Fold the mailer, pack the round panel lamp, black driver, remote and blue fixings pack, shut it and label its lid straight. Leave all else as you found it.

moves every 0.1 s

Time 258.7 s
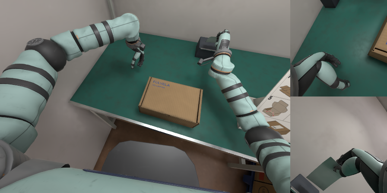C562 R590591372527546585514411543000t513537603i518545605m503547605e598603254 L488613350471587459451450429052t512493604i518428605m504428605e429558307 E507552

Le506527495
Le509532494
Rt501510496i499490496m500495498 Le512532493
Le515531492
Le518529491
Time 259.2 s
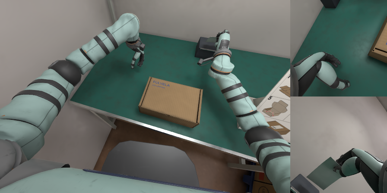C562 R590592372527546585514411543000t513537603i519544605m503546605e598603254 L488613350472587459451450429052t512493604i518428605m504428605e433574303 E507552

Le521527491
Le517518493
hold
hold
hold
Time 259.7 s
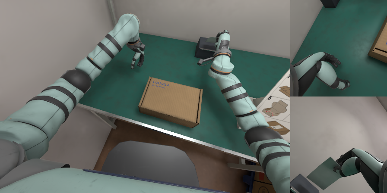C562 R590592372527546585514411543000t513537603i519544605m503546605e598603254 L488614350472587459451450429052t512493604i518428605m504428605e439582300 E507552

R482490503500498500500 L495476501500503500500t500494500i500505500m500506500
R464484508500495500500 L490455503500506500500t500489500i500511500m500511500
R455485510500494500500 L486448504500508500500t501489500i499506500m500503500
R454489510500494500500e483496519 L483449505500510499500t500499500i500501500m500501500
R455492510500494499500e483495519 L480451507501512499500t500498500i500503500m500503500
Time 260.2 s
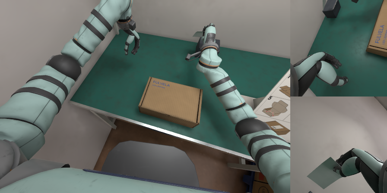C562 R570586377519546587510411545000t513537603i519544605m503546605e592602261 L481591353467587464441451436037t513484604i518436606m504434605e435570305 E507552

R456493510500493500500e480495518 L477454509501514499500t501488498i500511498m500506499e490467508
R455494510500493500500e478495517 L472458511500518499500t500499500i500502500m500502500e487464506
R455496510500494500500e477494517 L467462512500521499500t500495499i500504499m500502499e489468503
R455497510500494500500e476493517 L462468513501523499500t499505501i500497501m500500501e490474501
R458497509500494500500e477492515 L459474514501525499500i500498500e492477500
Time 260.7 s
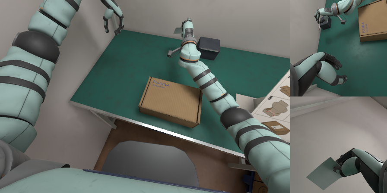C562 R545585383509546589504411545000t513537603i519544605m503546605e579599270 L463571360458588480420453463028t513480604i518441605m504439605e427552307 E507552

R474497505500496500500 L458482515501526499500e494479500
L461488514501524499500
R500498498 L477493508500515499500
L494497501500506500500
Ri498490495m501495497
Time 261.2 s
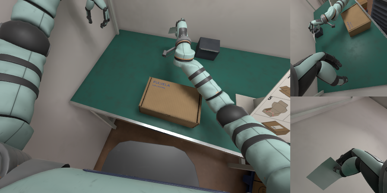C562 R541585384507546589503411546000t513537603i519544605m503546605e576598272 L450567366456589493411455487031t512483605i518439605m504439606e425546307 E507552

L501498498
hold
hold
R501498498
R502498498 L501497497
hold
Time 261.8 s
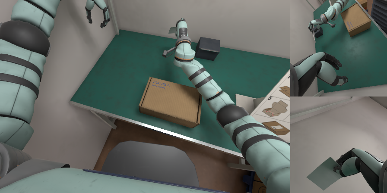C562 R541585384507546589503411546000t513537603i518544605m504546604e576598272 L450567366456589493412455487031t512483605i518439605m504439606e425546307 E507552

hold
hold
L500499498 B497500497
B487500488
B474501475
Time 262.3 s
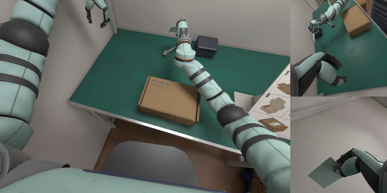C563 R541585383507546588503411546000t513537603i518544605m504546604e576598272 L450568365456589492412455487031t512483605i518439605m504439606e424546305 E507552

B461502462
B451502452
B444502446
B440503443
B441503443
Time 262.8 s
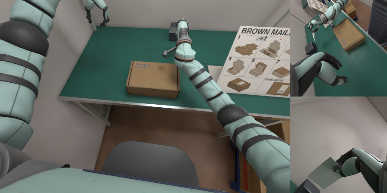C562 R541584384507545589503411545000t513537603i518544605m504546604e575598277 L450567366455589493412455487031t512483605i518439605m504439606e422546309 E507552

B445502447
B452502454
B463501464
Rt502510496 B476500476
B489500489
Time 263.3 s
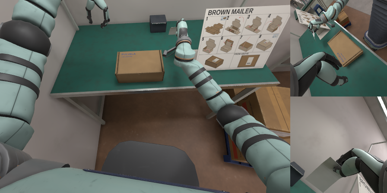C562 R541584385507545589503411545000t513537603i518544605m504546604e576598275 L450567367455589493412455487031t512483605i518439605m504439606e425546310 E507552

hold
hold
hold
hold
hold
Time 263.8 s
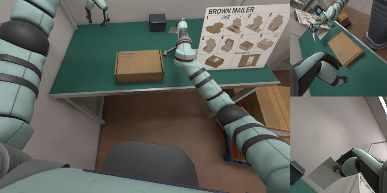C562 R541585384507546589503411546000t513537603i518544605m504546604e576598272 L450567366456589493412455487031t512483605i518439605m504439606e425546307 E507552

hold
hold
hold
hold
R483500486 L510507482508502494500
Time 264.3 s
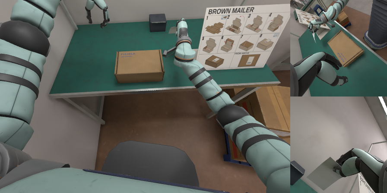C562 R540585384507546589503411546000t513537603i518544605m504546604e576598272 L451567365457590494411456487031t512483605i518439605m504439606e425546307 E507552

R466502474501499500500 L520516466515503489500
R458503470502498500500 L523522468516504486500
R458504471503497500500 L527525481515504484500
R460504473504496500500e483511490 L531526502512503485500e518551491
R461504473504496500500e485509491 L533524520509503487500
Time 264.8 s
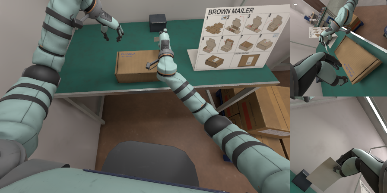C562 R518587369503541591501409541000t513537603i518544605m504546604e567606266 L467581359482596522402485484031t512483605i518439605m504439606e417574299 E507552

R461504473504496500500e483508491 L532523529507502489500
R460503472505495500500e482508491 L528523531506502490500
R459503471504495500500e482507490 L523528528505502491500
R462503473504496500500e482505492 L519531523504501493500
R477502483 L511520513
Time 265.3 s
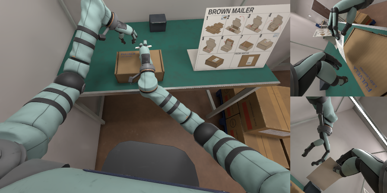C562 R496590354496534594498406534000t513537603i518544605m504546604e557611260 L479596374498596529401502487031t512483605i518439605m504439606e433583299 E507552

L504506503502500499500
L502499499
hold
R501498499
hold
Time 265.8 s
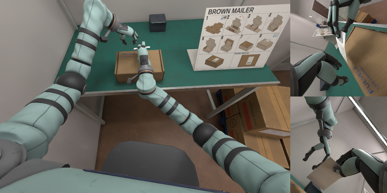C562 R496590354496534594498406534000t513537603i518544605m504546604e556611259 L480597375499595531401503487031t512483605i518439605m504439606e434584299 E507552

R500506500500501502500 L504499498499500500500
R500520501500503504500 L512502496496500500500
R500525499500503504500 L517504494494500500500
R501519496 L519505494493500500500
R501513494 L520504494493500500500
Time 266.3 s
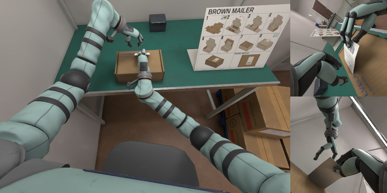C562 R496600354497534594504406534000t513537603i518544605m504546604e553613257 L487600373499598521401502486031t512483605i518439605m504439606e438583300 E507552

R501511493 L519504494493500500500
R501509493 L518506494494500499500
R501508494 L516509494494500499500
R501508495 L512511494495500500500
R501508495 L507514495
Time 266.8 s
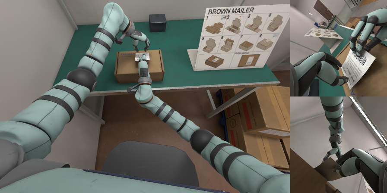C562 R496606351497534594504406534000t513537603i518544605m504546604e554614254 L495606370499599511401501486031t512483605i518439605m504439606e444581301 E507552

R501505496 L503515495
L501513496
L500510497
L500508498
L500506499
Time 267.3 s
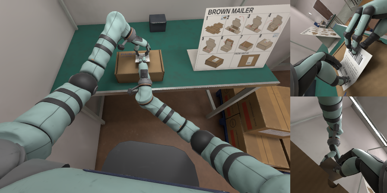C562 R496607351497534594503406534000t513536603i518544605m504546604e554615254 L496611370499599511401501486031t512483605i518439605m504439606e445585300 E507552

hold
Lt501499500
Li500499501
hold
Rt501505499i499494498m500498499 Lt502499500
Rt501500500i500499500m500499500
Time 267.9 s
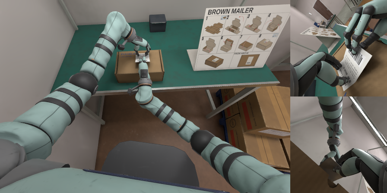C562 R496607351497534594504406534000t513536604i518544605m504546604e554615254 L496611370500599511401501486031t512483604i518440605m504439606e445584300 E507552

Rt500499500i500501500m500501500 Lt502498500
Rt500499500i500502500m500502500 Li500498501
R500499500t500498500i500503500m500503500
Rt500497500i500503500m500503500
Rt500489500i500509500m500509500
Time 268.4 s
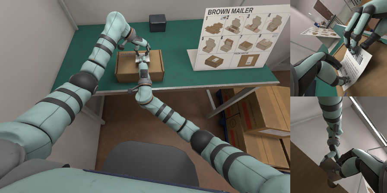C562 R496607351497534594503406534003t513533604i518548605m504549604e554615254 L496611370500599511401502487031t512483605i518440606m504439606e445584300 E507552

Rt500487500 Lt503497500i500497500
Rt500487500i500507500m500506501
Rt501490500
hold
Li500497501
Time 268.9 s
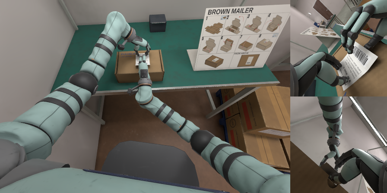C562 R496607351497534594503406534027t512517604i518556605m504557605e554615254 L496611370499599511401501487031t512483604i518439605m504439606e445584300 E507552

hold
Rt501501501
R501498498t501502501
R501498497t502503501
R500498495t501504500 Li500496500
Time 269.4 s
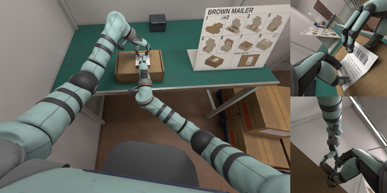C562 R496607350497534594503406534027t513517605i518556605m504557605e554615254 L496611370500599511401501487031t512483605i518440605m504439606e445584300 E507552

R501498492t501505500
R501497488t501506499
R501496483t500507499 Lt503497500
R501497479t500507499
R500496478t500508498e506506489 Lt497498500i499499501
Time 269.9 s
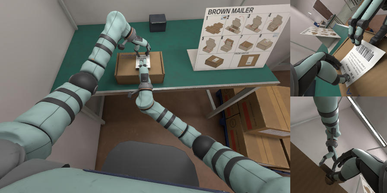C562 R497607344497534594503406534026t514518606i518556605m504557605e556617249 L496611369499599510401501486031t520481604i518436605m504439606e445584300 E507552

R500494477t500508498 Lt494499500i499500501
R500493478t500509498 Lt492500500i499501500
R500491484496500500500t500509497 Lt492501500
R501490493489499499500 Lt494502500
R501491503484498498500 Lt495503500i500501500
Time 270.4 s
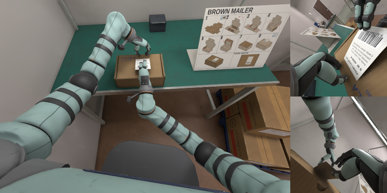C562 R497604338497544590502410544017t513527603i518556605m504557605e557620245 L496611370500599511401501486029t514479604i517437605m504439606e445585301 E507552

R501492507483498497500t499500500
R500492506484498497500t499498501e493496509 Lt495504501i501501501
R500491505484499498500t499497501e496493515 Lt495504501i501501501
R500493504487499498500t500497501e497493515 Lt495504501i501501501
R500496502493499499500t500497501 Lt497504500
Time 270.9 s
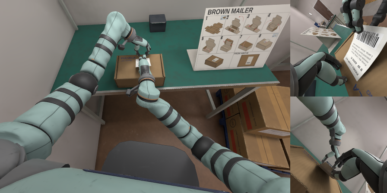C562 R497601340497566575497425566019t513525604i518556605m504557605e554617249 L496611370500599511401502486030t511481605i518439606m504439606e445584300 E507552

Rt500497501
Lt498504500i500501500
Rt500498500
Lt501502501
Lt501501501
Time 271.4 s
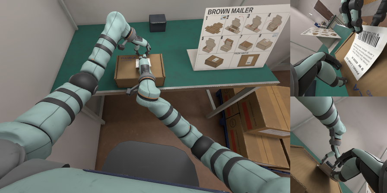C562 R497601340496567574497426567022t512522604i518556605m504557605e554617250 L496611370500599511401502486032t510484605i518439606m504439606e445584300 E507552

R499500501 Lt502501501
hold
Lt503501500i501502500
Lt504501500
hold
L498505499t504500500
Rt501500500 L498502499t504500500
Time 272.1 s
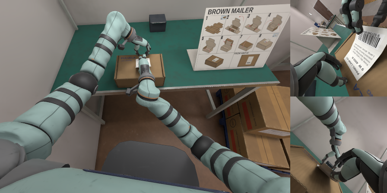C562 R497601340496567574497426567022t512521604i518556605m504557605e554617250 L496611370500599511401502487032t511483605i518438606m504439606e445584300 E507552

L498498499t504500500i500502499
R500500499 L498493499t503500500i499503499
R499500499e505497505 L499489497t501499500
R499499498t500501500e507496508 L501488488500501500500t499499500i500499501
R500499498e506497507 L502490478t498499500
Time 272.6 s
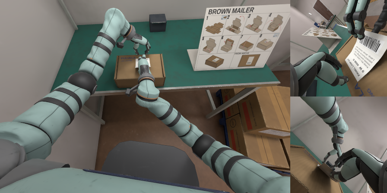C562 R497601340496567574497426567022t513522604i518556605m504557605e555616250 L496608368500599511401501487031t514483605i518440605m504439606e444585299 E507552

R499500498 L502494474i500499500
R499500499 L501498475500501500500
R499500499 L501501483
L501503492
R500500499t499500501
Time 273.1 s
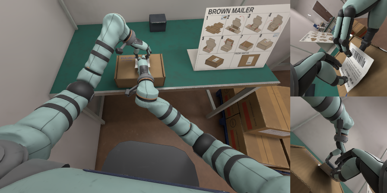C562 R496602340496567574497426567022t513522604i518556605m504557605e556616251 L496607358500599511401501488031t513482605i518440605m504439606e440591295 E507552

L500500499
hold
hold
hold
Rt500500499
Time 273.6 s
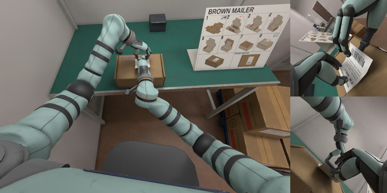C562 R496602340496567574497426567022t512522605i518556605m504557605e556616251 L496608358500599511401501488031t513482605i518440605m504439606e440591295 E507552

hold
R501498498
hold
R501499499t500499500
hold
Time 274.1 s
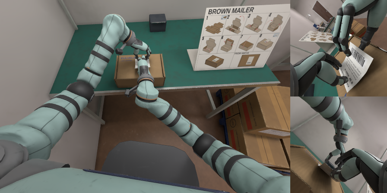C562 R496602339496567574497426567022t512522604i518556605m504557605e556616251 L496608358500599511401501488031t513482605i518440605m504439606e440591295 E507552

hold
hold
R500498499500501500500
R498498499500502500500
R498499499500503500500e496498503
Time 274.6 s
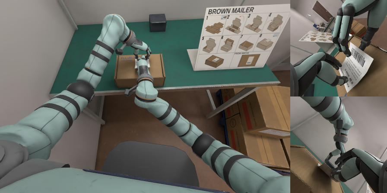C562 R495602340497567574498426567022t512522604i518556605m504557605e554616251 L496608358500599511401501488031t513482605i518440605m504439606e439591295 E507552

R498499499e498497505
R499498499501501500500e499498503
Re500499502
R501499498500500500500
Rt501500500
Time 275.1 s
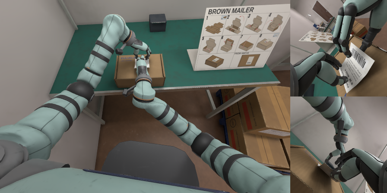C562 R495602339499567575499425567022t512522604i518556605m504557605e554616252 L496608358500599511401501488031t513482605i518440605m504439606e440591295 E507552

R500498499
hold
L500502499
Rt500501500 L501506499
L501507498
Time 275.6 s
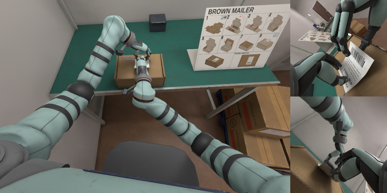C562 R495602340499567574499426567022t513522604i518556605m504557605e554616252 L496609358500599511401501488031t513482605i518440605m504439606e440592294 E507552

L500506498
L500505499
Rt499500500 L500506499
hold
Li500499501
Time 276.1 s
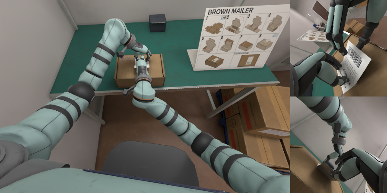C562 R495602340499567575499425567022t513522605i518556605m504557605e554616252 L496611358500599511401501488031t512482604i517440605m504439606e440593295 E507552

R501499499
R501500498
R501500497
R501500496 Li501498500
R501499496
